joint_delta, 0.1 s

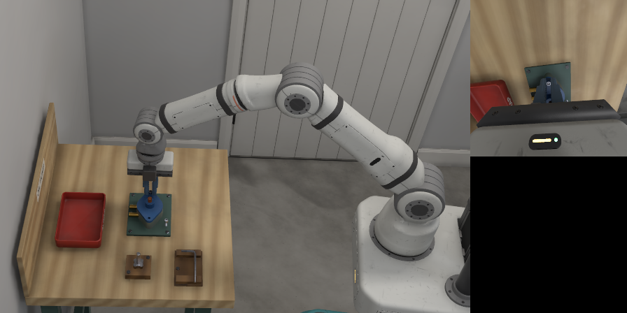R joints 4 48 77 0 56 -99, 706 -42 53, -1 -1 -100, -99 -11 1, 8. Torso joints 495. Camera 493 1197 1427, 1 -71 -70, -99 -10 9

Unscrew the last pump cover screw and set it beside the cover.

R500501497503502228492
